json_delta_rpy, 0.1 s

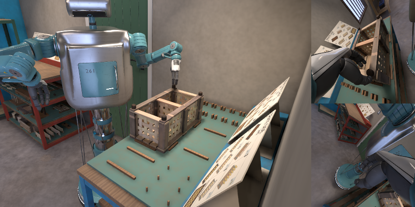R 332 -258 279, 0 0 -100, -97 25 0, 38, tips 15 20 124, 24 73 125, 6 73 126. L 93 461 233, 0 0 -100, -96 28 0, 44, tips 15 -18 125, 24 -77 125, 6 -77 126. Base. Camera 1218 -63 655, -85 30 -43, 33 94 2

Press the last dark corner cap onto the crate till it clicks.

{"right": {"grip": 0.40}, "left": {"position": {"x": -0.1, "y": 0.1, "z": -1.4}, "grip": 0.37, "thumb": {"thumb_x": 1.0, "thumb_y": -5.3, "thumb_z": -2.0}, "middle": {"middle_x": 0.0, "middle_y": 1.4, "middle_z": -1.0}}}
